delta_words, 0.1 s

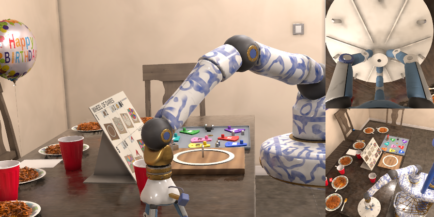R -27 502 1183, 0 100 -1, -99 -1 -12, 37, tips 0 -27 146, 23 13 147, -24 14 147. Base. Camera 1292, -1 16 99, 100 5 0

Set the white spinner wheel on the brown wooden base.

R right 0 close 32t500513495i484491492m518490491 B500500500
